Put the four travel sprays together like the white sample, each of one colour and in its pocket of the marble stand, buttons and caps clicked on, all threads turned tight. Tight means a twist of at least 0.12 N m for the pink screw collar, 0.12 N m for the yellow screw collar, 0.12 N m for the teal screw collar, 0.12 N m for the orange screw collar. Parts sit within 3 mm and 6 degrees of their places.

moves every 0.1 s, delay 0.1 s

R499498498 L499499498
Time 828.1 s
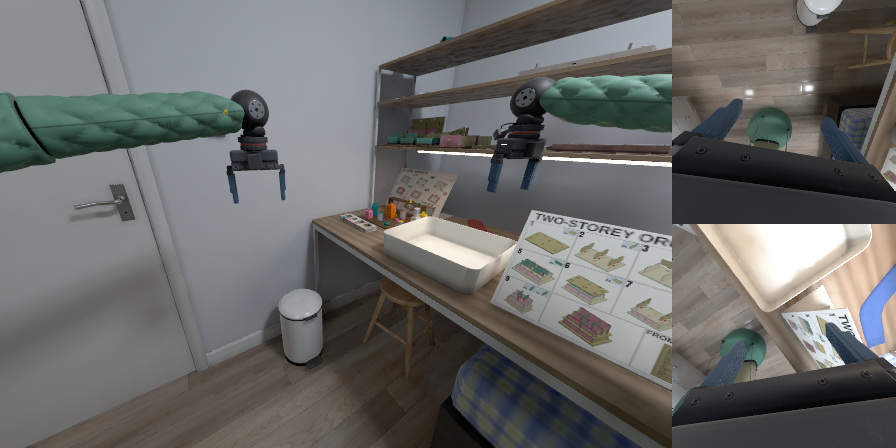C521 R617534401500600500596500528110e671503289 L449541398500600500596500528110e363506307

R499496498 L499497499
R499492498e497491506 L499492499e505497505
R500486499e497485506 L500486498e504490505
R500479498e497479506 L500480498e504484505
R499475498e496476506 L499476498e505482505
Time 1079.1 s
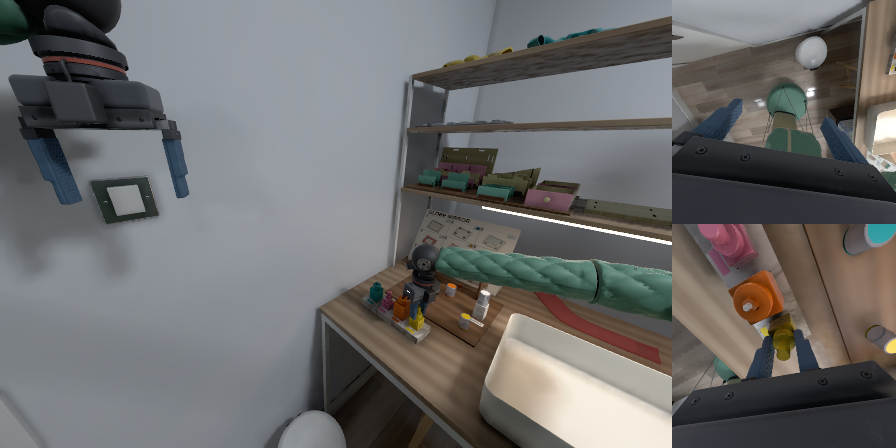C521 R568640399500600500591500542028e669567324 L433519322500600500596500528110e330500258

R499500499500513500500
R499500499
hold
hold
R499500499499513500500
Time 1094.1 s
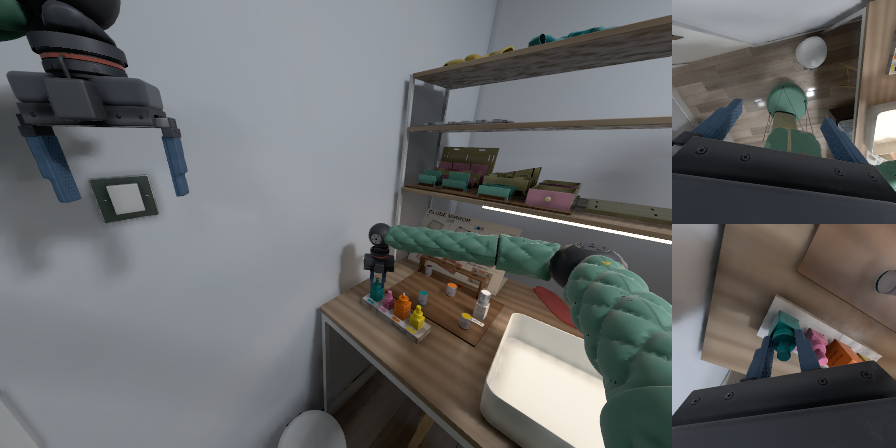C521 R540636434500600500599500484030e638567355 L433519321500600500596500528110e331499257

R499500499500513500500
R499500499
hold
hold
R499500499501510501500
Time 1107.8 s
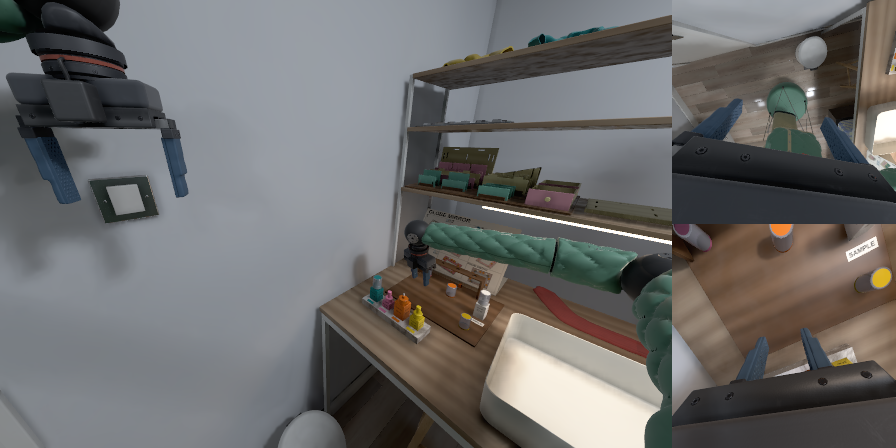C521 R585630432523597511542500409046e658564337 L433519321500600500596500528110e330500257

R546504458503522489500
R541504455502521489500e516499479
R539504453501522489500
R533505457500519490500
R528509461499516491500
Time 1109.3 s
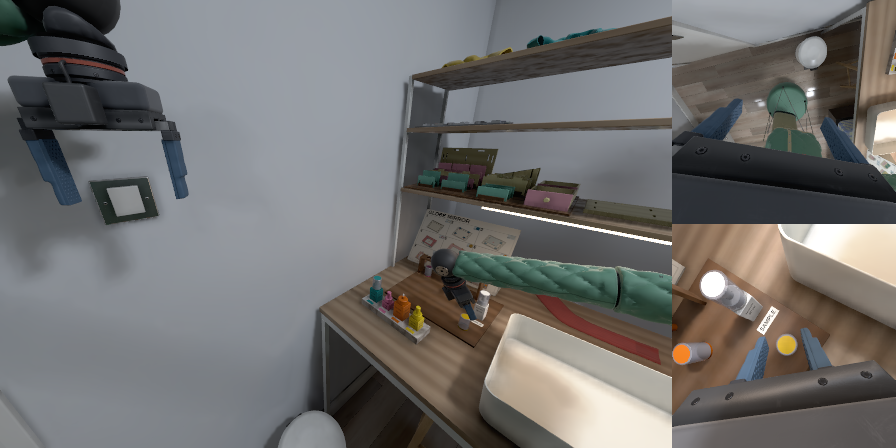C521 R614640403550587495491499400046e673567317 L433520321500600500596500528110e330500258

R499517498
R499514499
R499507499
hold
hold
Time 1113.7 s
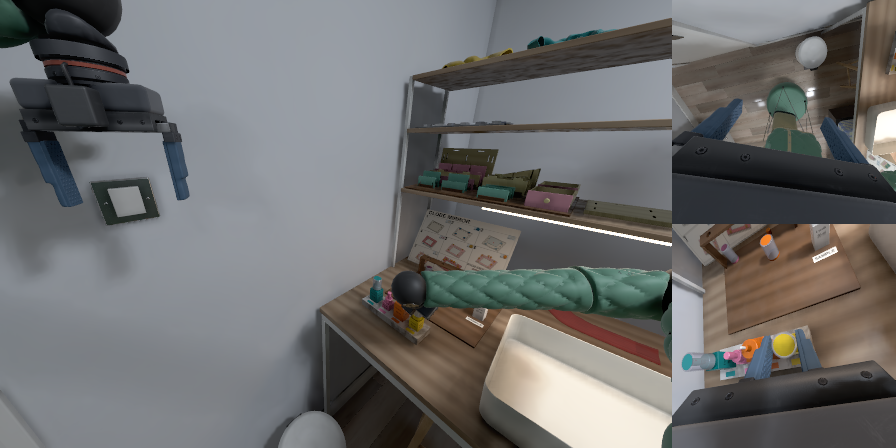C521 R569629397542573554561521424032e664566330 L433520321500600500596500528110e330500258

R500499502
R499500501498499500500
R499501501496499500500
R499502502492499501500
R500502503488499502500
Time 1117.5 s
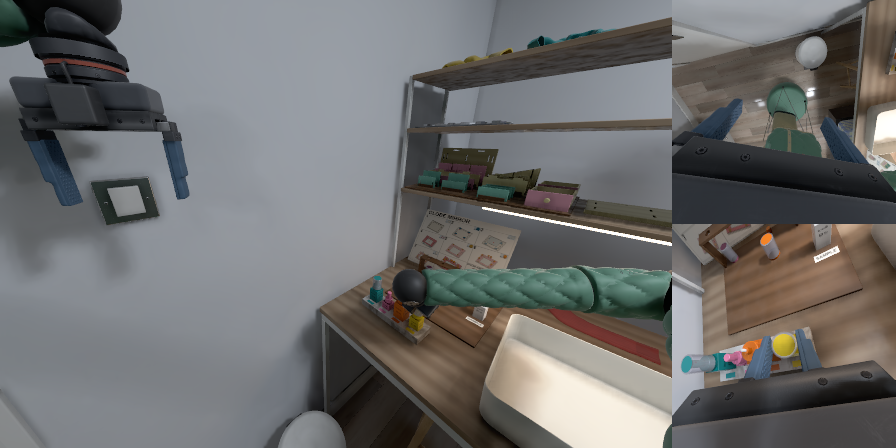C521 R570629399542573554561521424032e665566329 L433520321500600500596500528110e330500258

R499501502492499500500
R500502503488499501500
R500502503486499502500
R500501501486499502500
R499499500491499501500
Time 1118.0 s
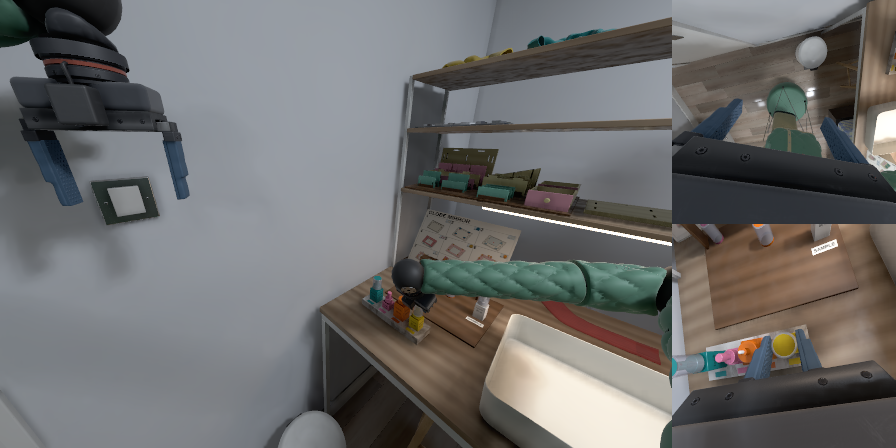C521 R570631400539583540563508422032e664565330 L433520322500600500596500528110e330500258

hold
hold
R500498498500500500500
hold
hold
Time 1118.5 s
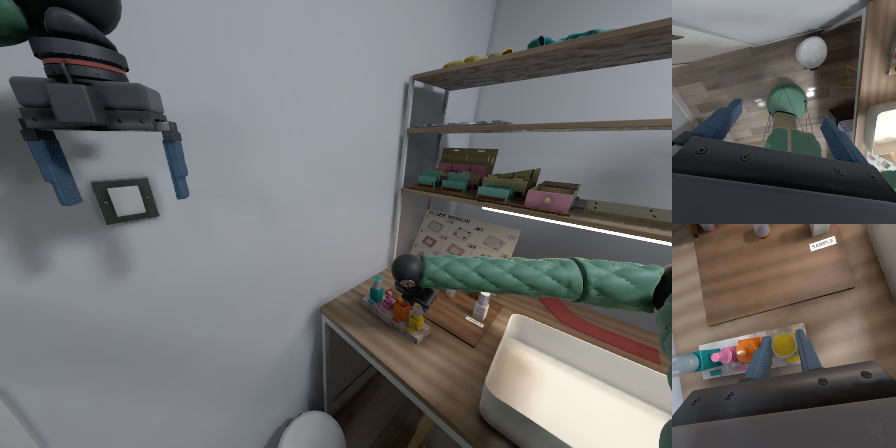C521 R570631400539585535563504422032e663565331 L433520321500600500596500528110e330500258

R500505500497500500500
R500511500495500500500
R501513501
R502513501e496501505
R502514501500500500500
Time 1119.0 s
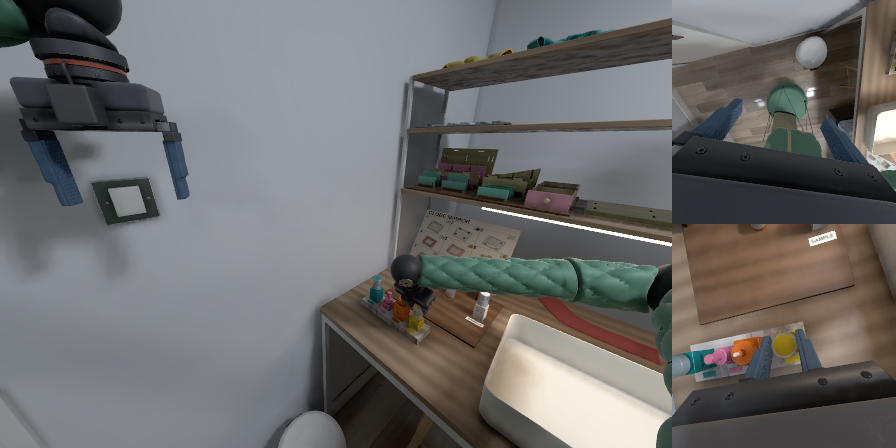C521 R570633401538587531563500422032e663566332 L433520322500600500596500528110e331500258

hold
hold
hold
R502509500
R501504499
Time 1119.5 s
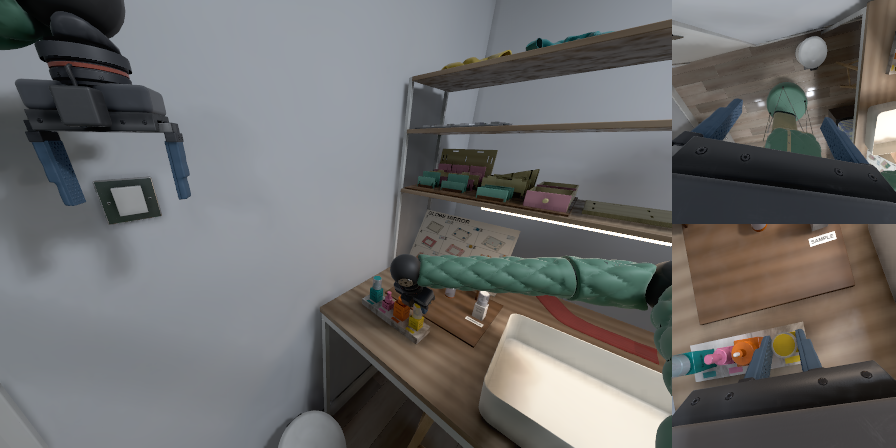C520 R570633402539587531563500422032e662565334 L433520322500600500596500528110e331500260

R500499499
R499495498
hold
hold
R499496498
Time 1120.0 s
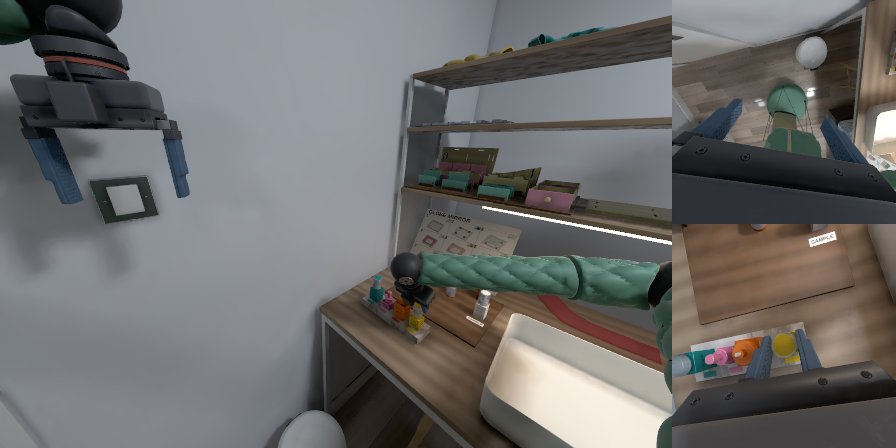C521 R570632401538587531563500422032e662564332 L433519322500600500596500528110e331500258

hold
hold
hold
R499501499
R499502498500500500510
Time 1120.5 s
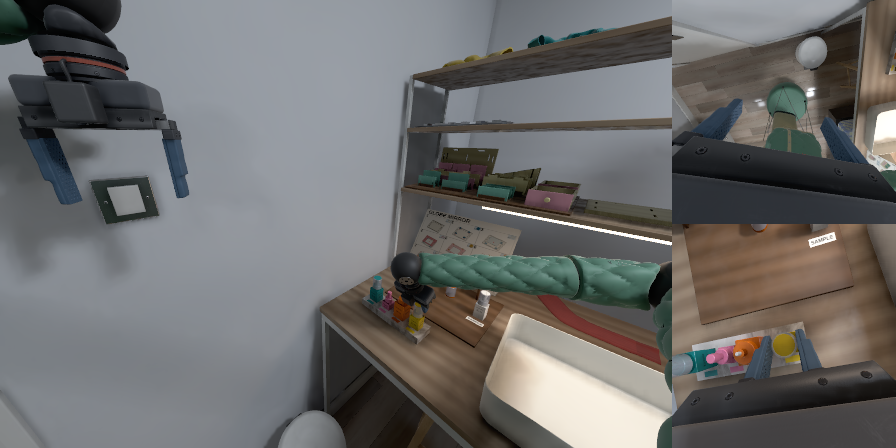C521 R570632401538587531563500422032e663564332 L433519321500600500596500528110e331500258

R499501498500500500509
R500499499
hold
hold
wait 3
R509496507
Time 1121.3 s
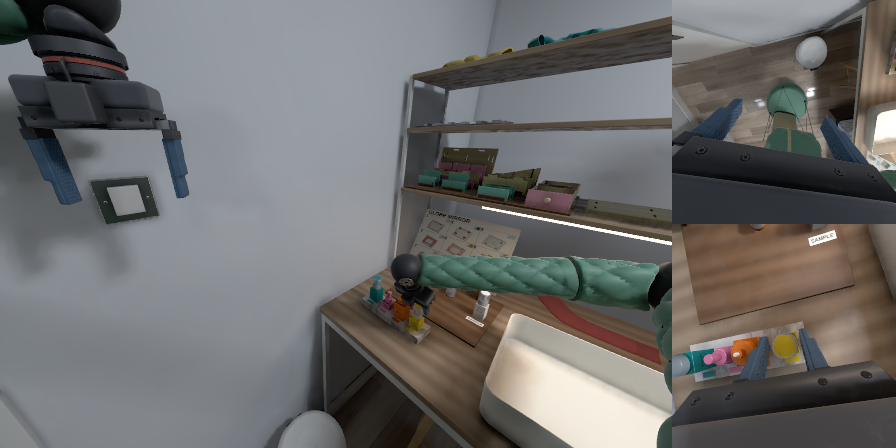C521 R570633401538587531563500422041e662565332 L433520321500600500596500528110e331500258

R521493516500500501500
R532490526497498504500
R538489532494495507509
R541494537492493509500e512495485
R543500539491492510500
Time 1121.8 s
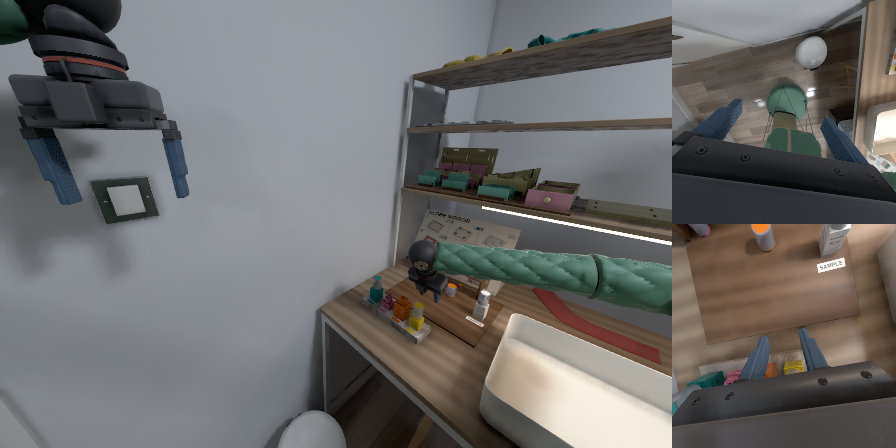C521 R584630413531591527566500425043e668564325 L433520321500600500596500528110e330500258

R545504540490492511500
R544506539490492510500
R544506540490492510500
R543506538490492509500e490500516
R541507535490492509500
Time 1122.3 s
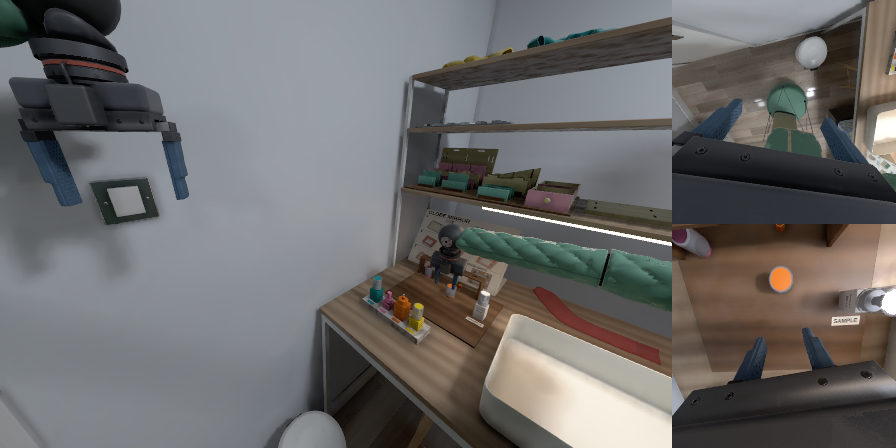C521 R608634435509599511577500436050e670565321 L433520321500600500596500528110e330500257

R535507530491493507500
R522512519494495504500
R507515506
R500511499
hold
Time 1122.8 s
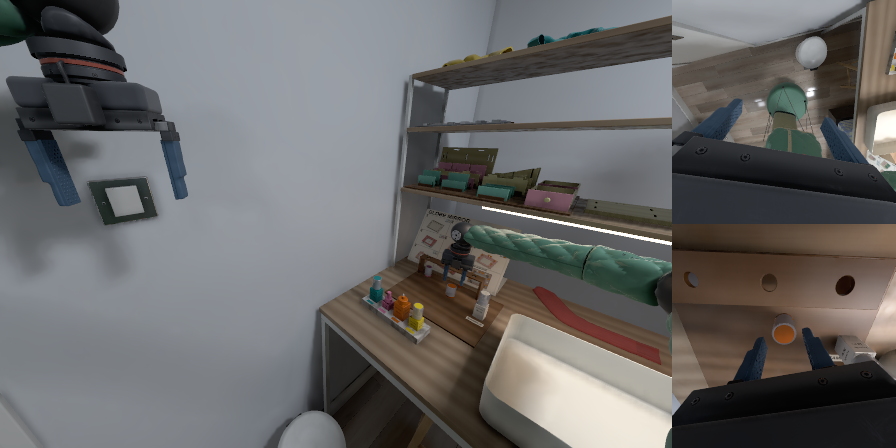C521 R621641446500600500582500443050e665566328 L433520321500600500596500528110e330500257

R499498499
hold
hold
hold
R499506498
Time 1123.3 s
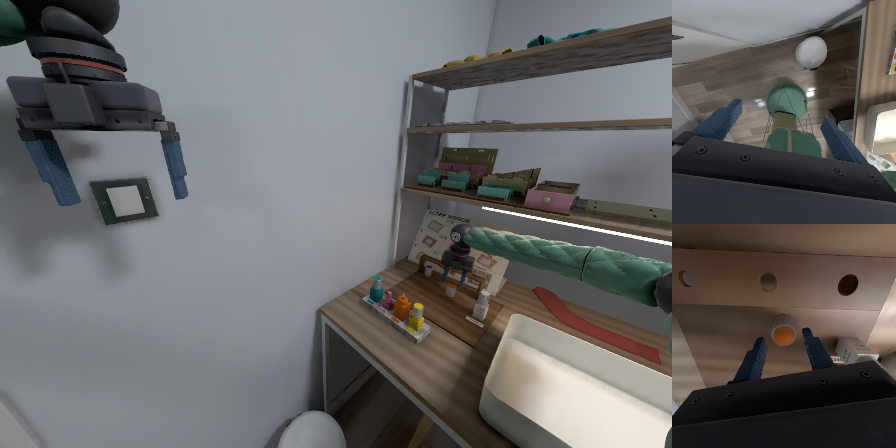C521 R621641446500600500582500443050e665566328 L433520321500600500596500528110e330500257

R499514498
R499516499
R499514499
R499508499
hold
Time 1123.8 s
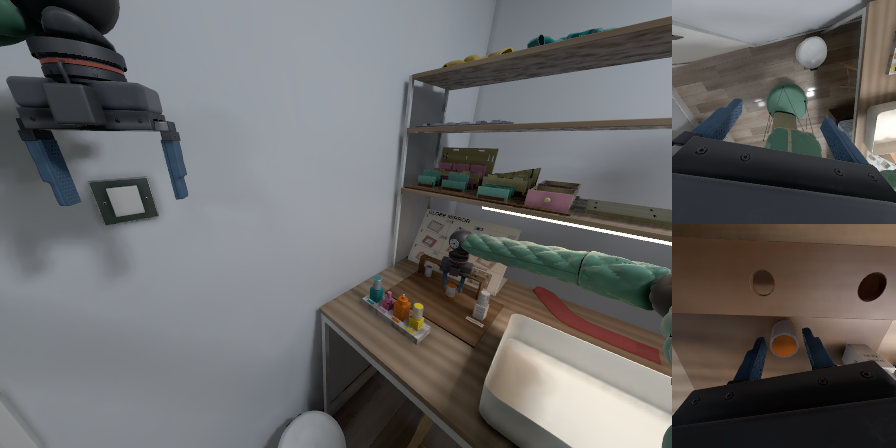C521 R620649446500600500582500443050e664568329 L433520321500600500596500528110e330500257

hold
R499497498500500500478
hold
hold
hold
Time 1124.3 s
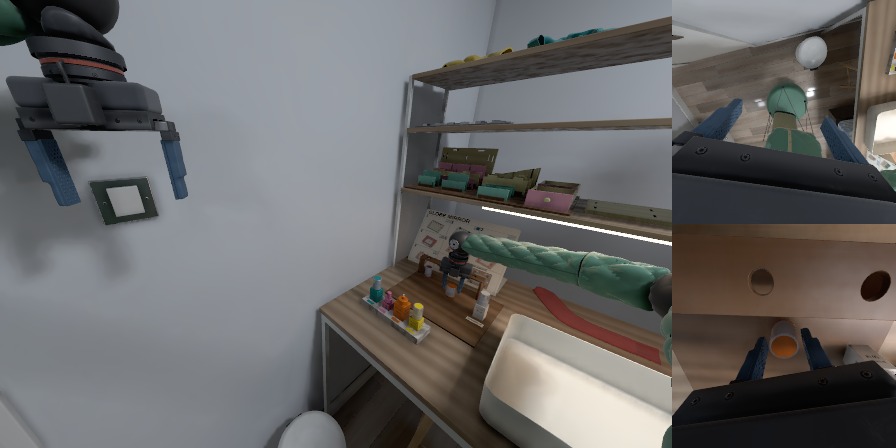C521 R620649446500600500582500443037e664568329 L433520321500600500596500528110e330500257

hold
hold
hold
R499498499500500500494
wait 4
R498486499500498500500
R495475500500494500500e496493505
R487475504501484500500e492493510
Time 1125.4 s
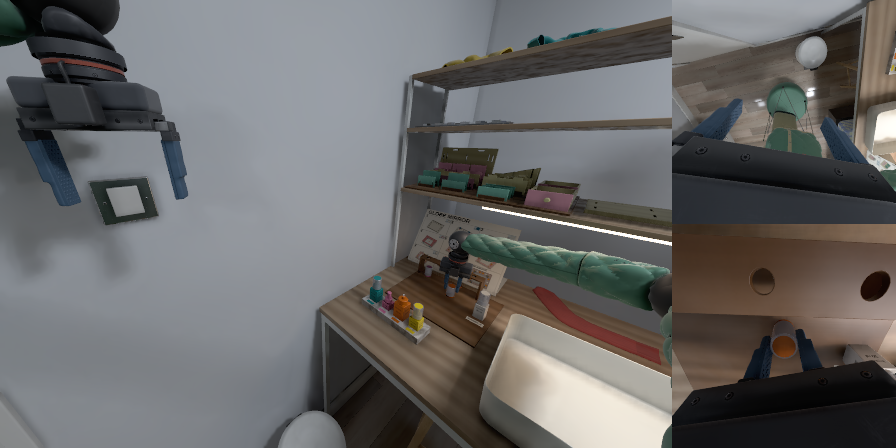C521 R620647446500600500583500444033e664568329 L433520321500600500596500528110e330500257

R479483507500473500500e486496518
R474492509500466500500
R473497509500464500500
R474500509500465500500
R474500508501465500500
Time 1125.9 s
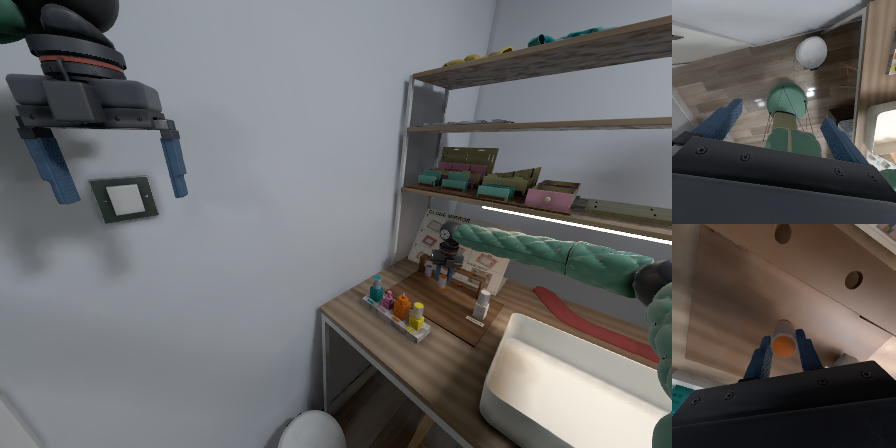C521 R610640450500600500599500489033e660565334 L433519321500600500596500528110e330500257

R473500508501465500500
R473499508501465500500e480501521
R474500508500465500500e479500521
R475501508500466500500
R481508506500475500500
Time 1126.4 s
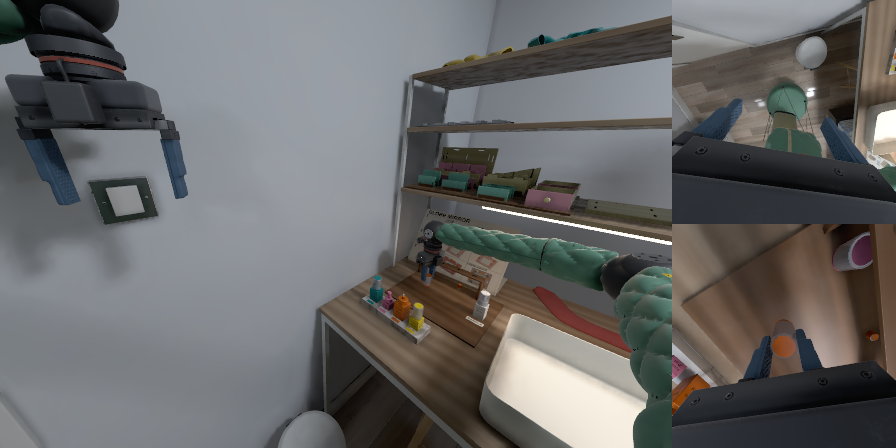C521 R596641455499600500586500552033e653566342 L433520321500600500596500528110e330500257

R488513503501484500500
R494514501501492500500
R498510499
R500504498
hold
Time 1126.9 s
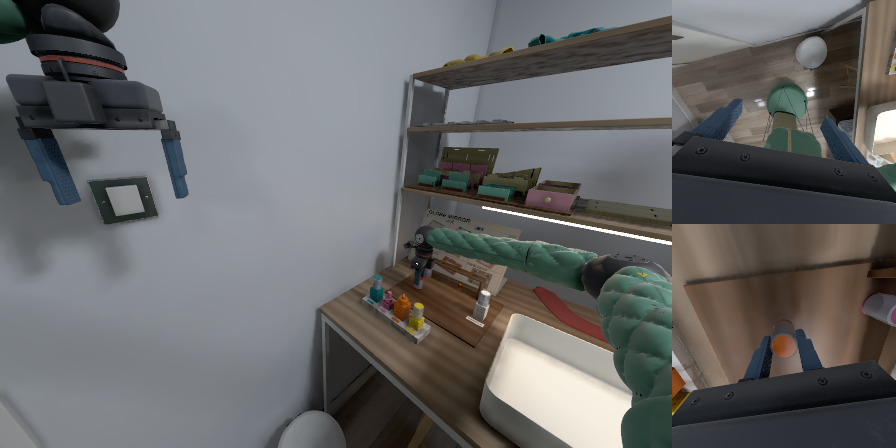C521 R590648457499600500568500573033e649569346 L433520321500600500596500528110e330500257

R499498499
hold
hold
hold
R500497499500500500512
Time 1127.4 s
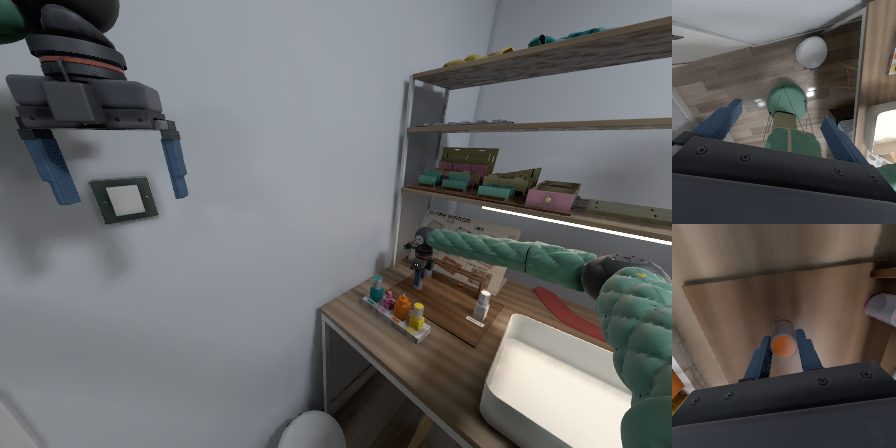C521 R590649457499600500569500573033e649569346 L433520321500600500596500528110e330500257

hold
hold
hold
hold
hold
hold
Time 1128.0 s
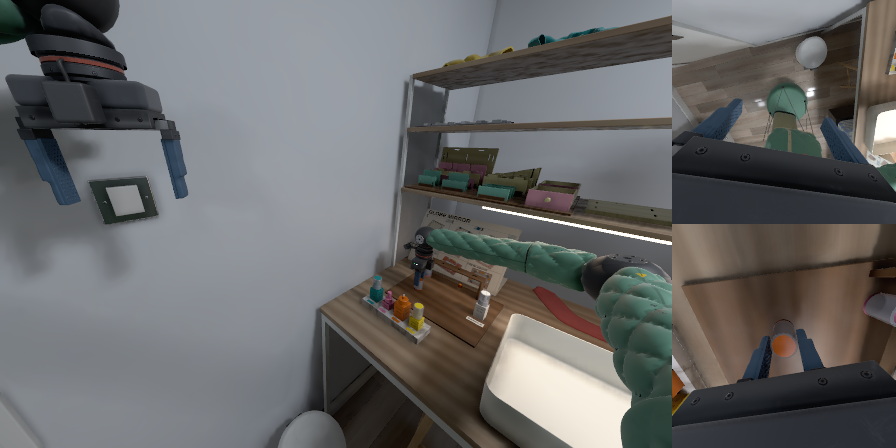C521 R590648457499600500569500573044e649569346 L433520321500600500596500528110e330500257

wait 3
R500486499
R501475498499498499500
R510475496496489494500e492490507
R520484493492480489483
R527493493490474485500
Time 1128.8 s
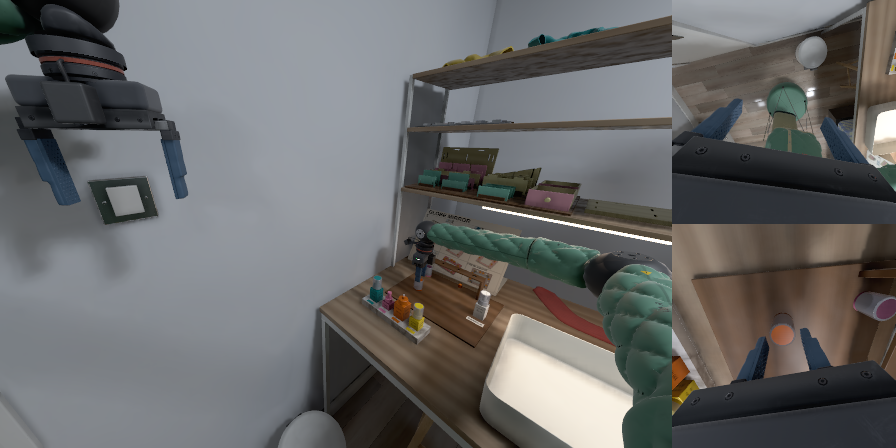C521 R592642456503600498564500577045e649567346 L433520321500600500596500528110e330500257

R530500493491472483500
R530501495493471482500
R530501495495471481500e495494506
R530500496497471480500
R530499497499471480500
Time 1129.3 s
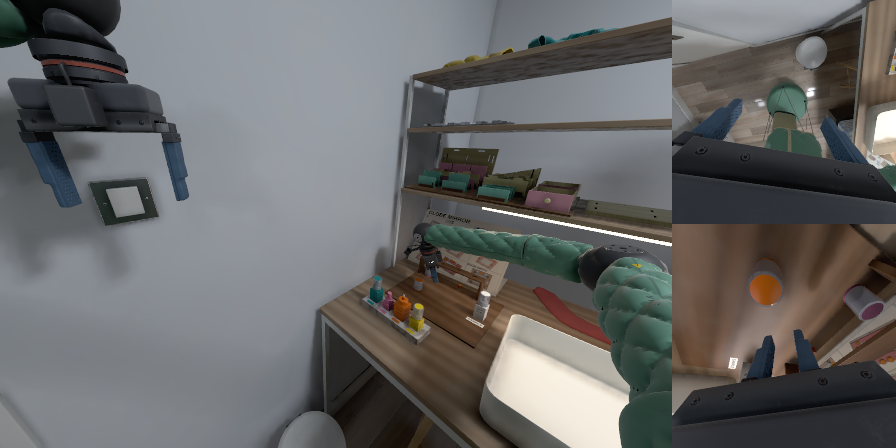C521 R608642454536593494517500598028e647564347 L433520321500600500596500528110e330500257

R529500498501471480500
R529500499504471480500
R528500500506471481500
R527501500507472482500e518499480
R524502500508473484500
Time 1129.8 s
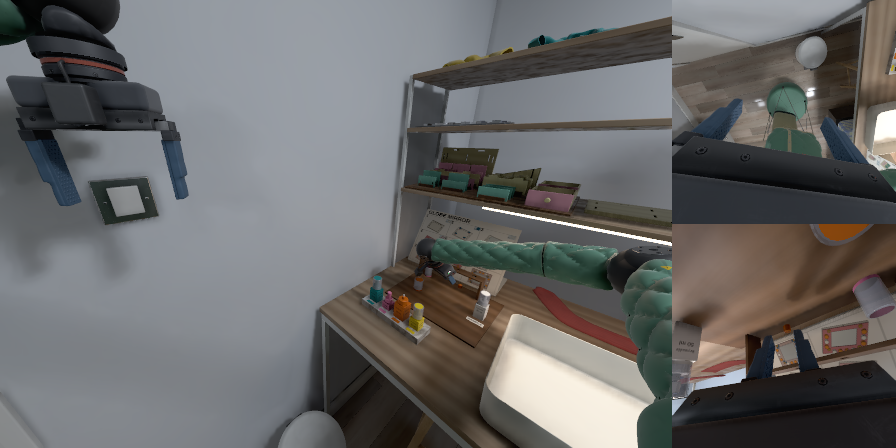C521 R623643454562574524465500594028e656562339 L433520321500600500596500528110e330500257

R519503501508477487500
R514508502506486492500
R508512503503494496500
R504508503
hold
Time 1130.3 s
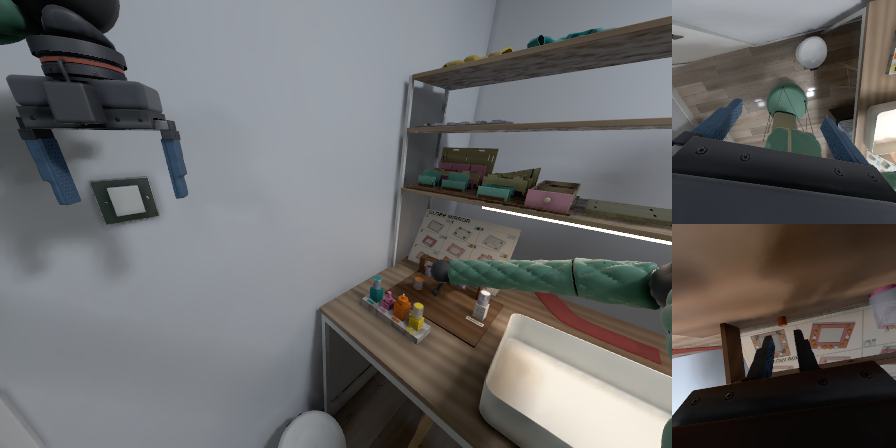C521 R633647456563557552436501577028e663563331 L433519321500600500596500528110e330500257

R500497500
hold
hold
hold
R505504503
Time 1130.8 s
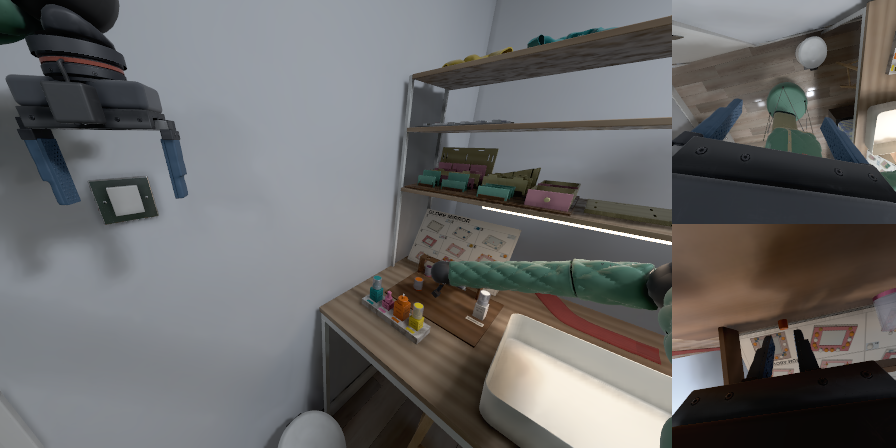C521 R633648456563557552436501577028e663564331 L433520321500600500596500528110e330500257

R511509508
R513510510
R510508508
R506504504
hold
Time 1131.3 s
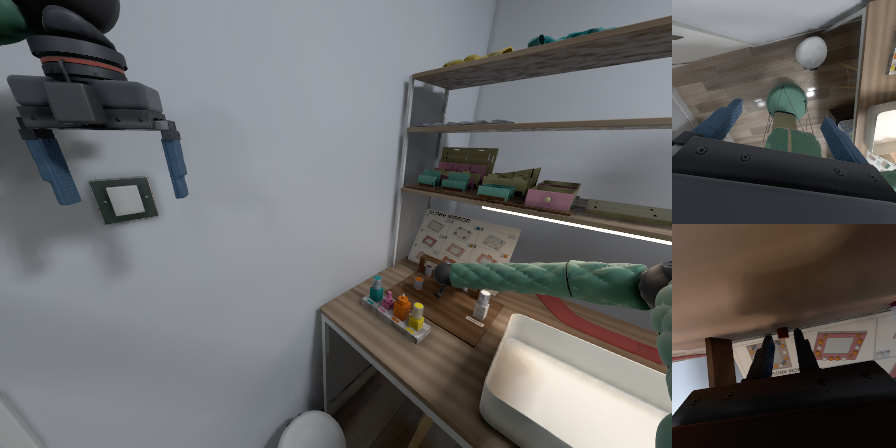C521 R638652460563557552436501577028e662565332 L433520321500600500596500528110e330500257

R500497499
R500497499500499500480
hold
R499498499
hold
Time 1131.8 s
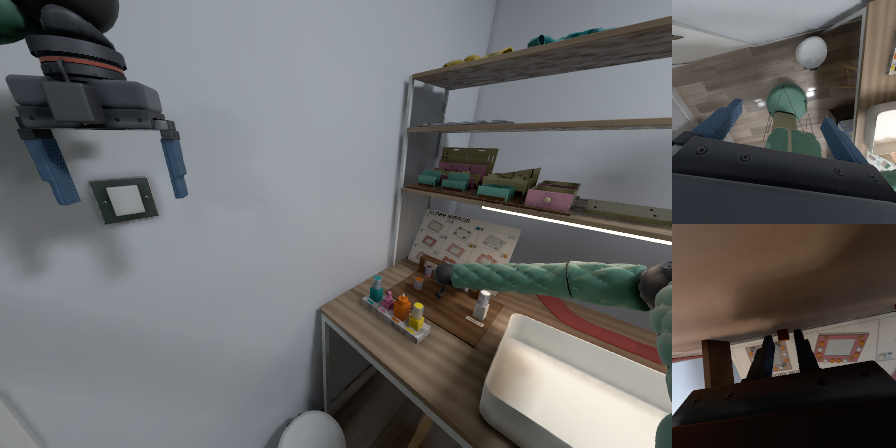C521 R639653460563558553435501576020e662565332 L433520321500600500596500528110e330500257

hold
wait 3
R493491493
R486484487501501500500
R477478479501503500500e500492501
R472478472500506500500
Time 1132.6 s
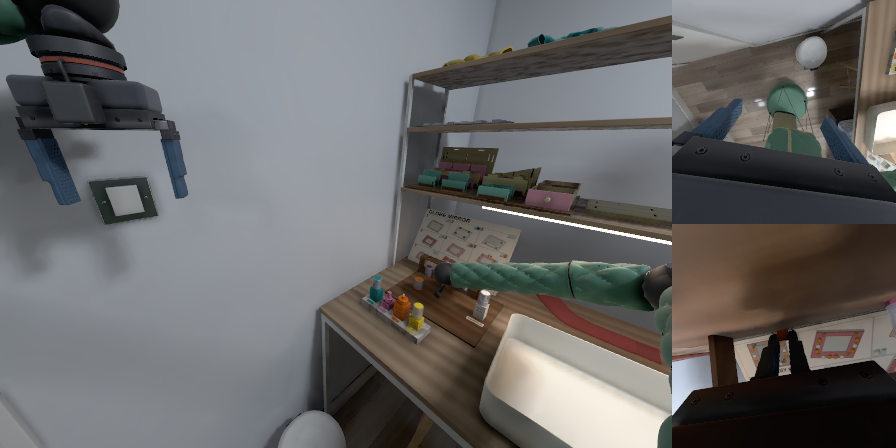C521 R636650458563557553436500576014e663565331 L433520321500600500596500528110e330500257

R469487465499514500500
R472501464499521500500
R479512474500517500500
R489518485500510500500
R497516493500505500500
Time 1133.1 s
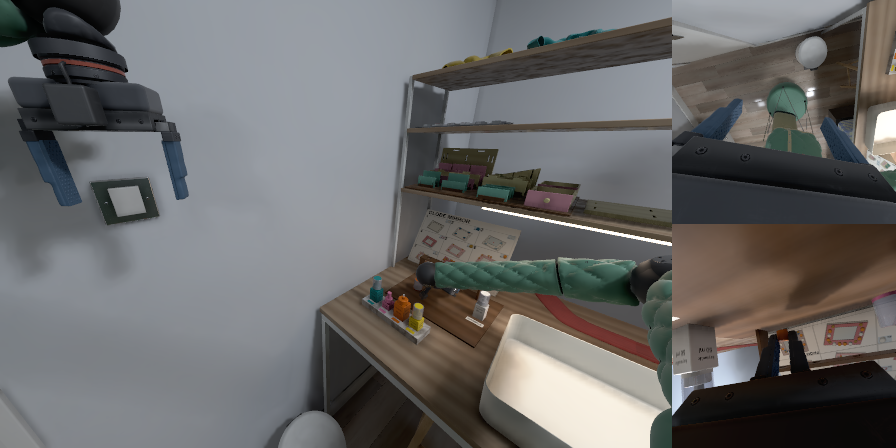C521 R622648443573558537455500589014e659564336 L433520321500600500596500528110e330500257

R499510497
R500504498
hold
hold
hold
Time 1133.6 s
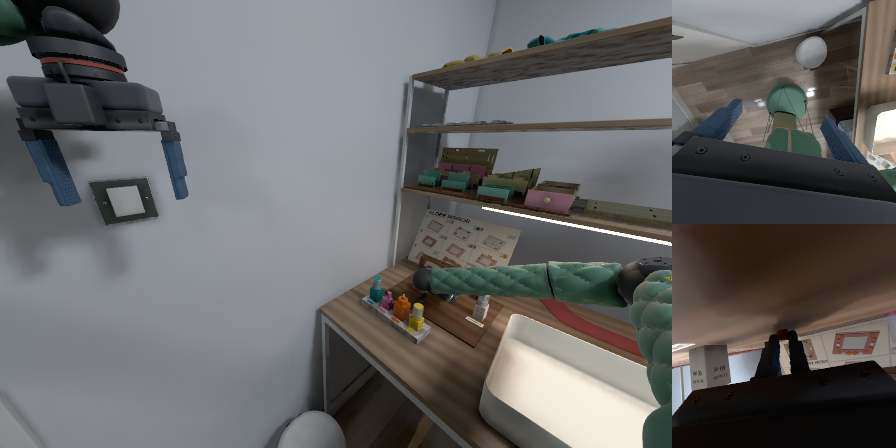C521 R622653441575558534459500591014e657566338 L433520321500600500596500528110e330500257

R500498499500500500510
R500498499500500500509
hold
R499498499
hold
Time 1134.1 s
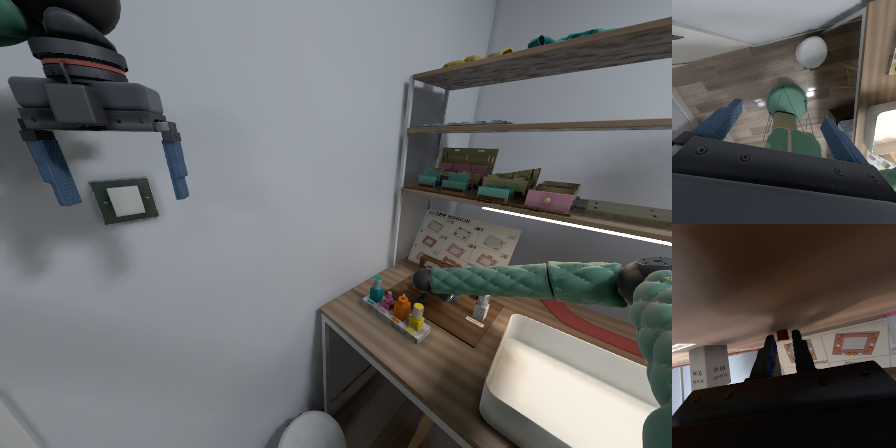C521 R622653441575558534459500591023e657566337 L433520321500600500596500528110e330500257

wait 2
R500486499e497494504
R500475499499500502500
R499478499494500513500
R499488498489499524505
R499493499487499529500
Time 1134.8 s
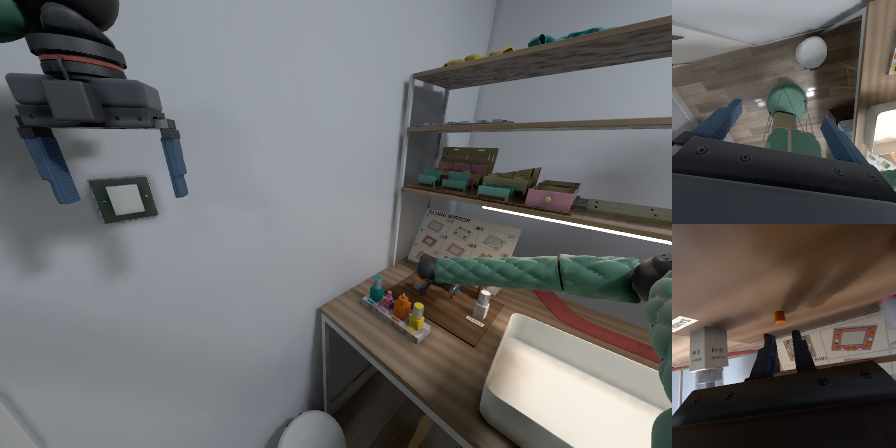C521 R622646441567568530459500591023e660563335 L433519321500600500596500528110e331500257

R499495498486500531500
R497496498486500531500e506499492
R496495498486500532500e504499494
R496497498487499529500e500502500
R497500498489499525500e498505503
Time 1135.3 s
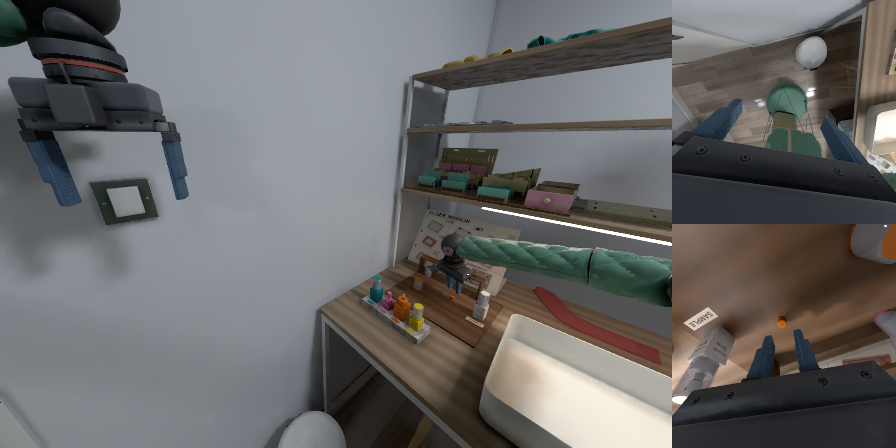C521 R620645441518598508458500591028e667562326 L433520321500600500596500528110e330500257

R497507498494500515500
R498512498
R499510498500500501500
R499504498
hold
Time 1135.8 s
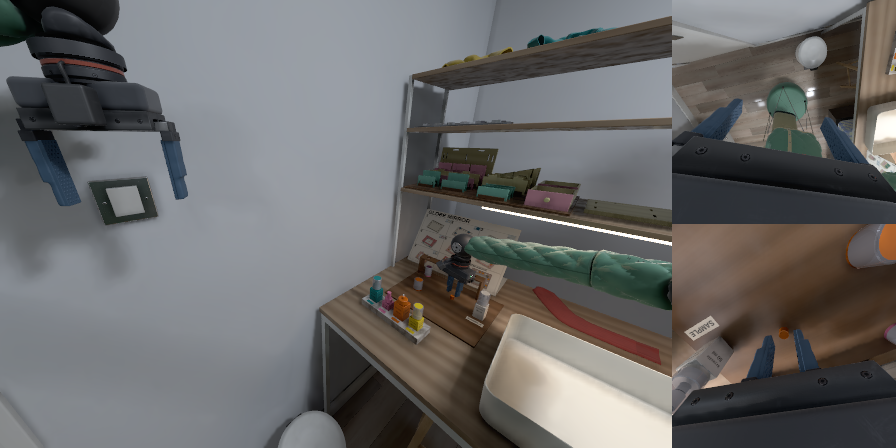C521 R620650440499600500458500591028e667564326 L433520321500600500596500528110e330500257

hold
hold
R499508499
R499517499500500500480
R499514499
hold
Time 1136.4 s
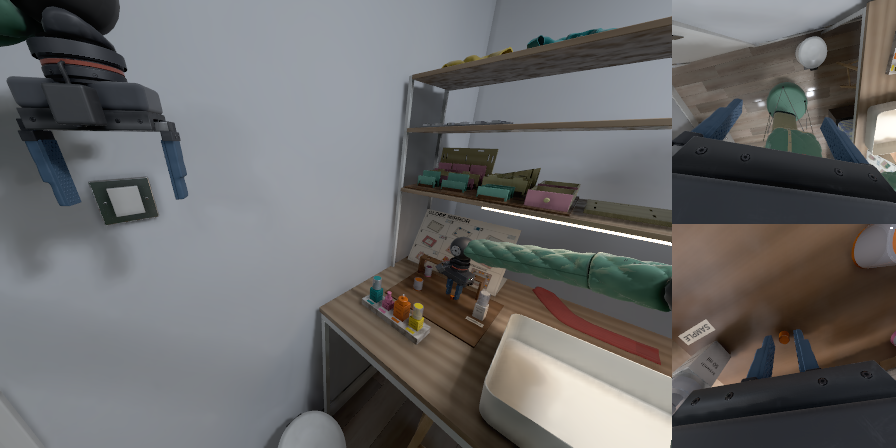C521 R619654440499600500457500591028e666565327 L433520321500600500596500528110e330500257

hold
R500497498
hold
hold
hold
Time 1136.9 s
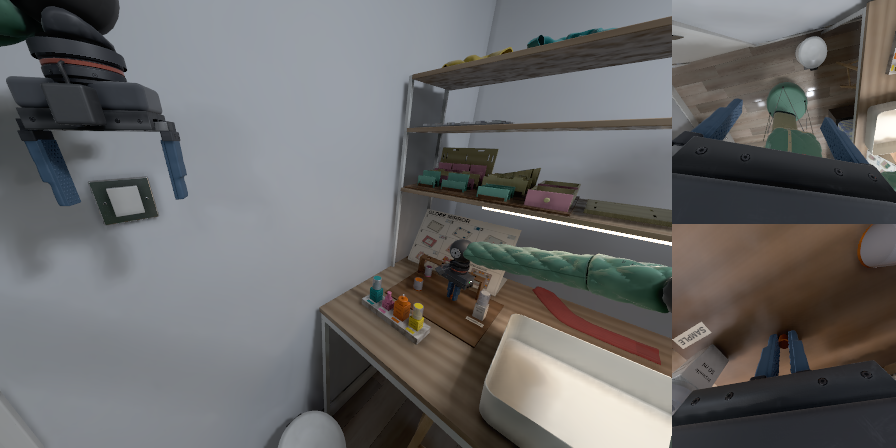C521 R619655440499600500458500591014e666566327 L433520321500600500596500528110e330500257

R495487497
R488475493
R472469485e499492503
R457469479e496492505
R448470475e495493506
R445472473499501500500e494494508
